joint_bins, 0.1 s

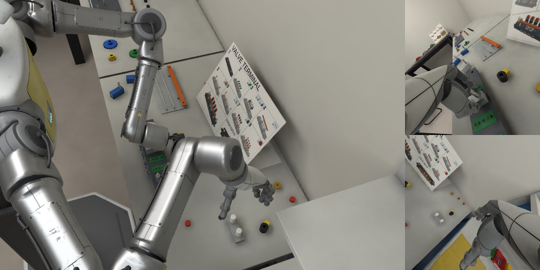R joints 33 85 -24 128 71 -84 32, 538 -433 369, -17 -25 -95, 95 21 -23, 104, tips 9 -10 133, 25 112 135, 6 113 135, -11 113 131. L joints 80 11 -109 108 87 -95 -152, 412 22 63, -2 3 -100, 4 -100 -3, 19, tips 15 -31 134, 26 -65 136, 7 -67 136, -11 -46 60. Torso joints 840. Base. Camera 295 -797 1221, 21 56 -80, 95 -32 2

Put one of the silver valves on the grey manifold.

128 128 128 128 128 128 128 255 128 128 128 128 128 128 128 128 128 128 128 128 128 128 128 128 128 128 128 13 128 135 129 129 124 130 128 126 129 128 128 128 128 128 128 128
